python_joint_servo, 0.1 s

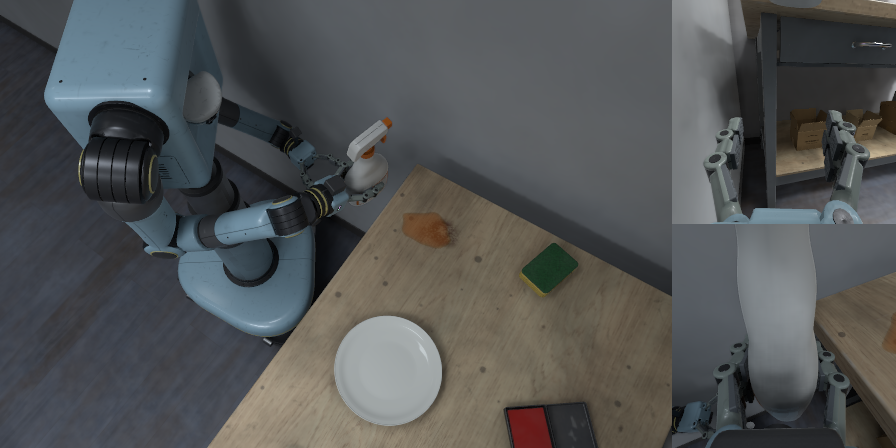R joints -13 -8 132 39 -66 -36, 431 -83 920, 71 60 -37, 60 -79 -15, 55. L joints -17 -1 69 121 -62 39, 318 59 679, 66 -75 6, -75 -66 -1, 86. Torso joints 424. Camera 443 -689 1903, -8 44 -89, 100 0 -9
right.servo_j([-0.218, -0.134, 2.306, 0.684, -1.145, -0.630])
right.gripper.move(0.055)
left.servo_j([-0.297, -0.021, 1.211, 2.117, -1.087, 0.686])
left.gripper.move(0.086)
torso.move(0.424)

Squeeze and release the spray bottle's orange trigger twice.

right.servo_j([-0.130, -0.099, 2.406, 0.578, -1.218, -0.413])
right.gripper.move(0.044)
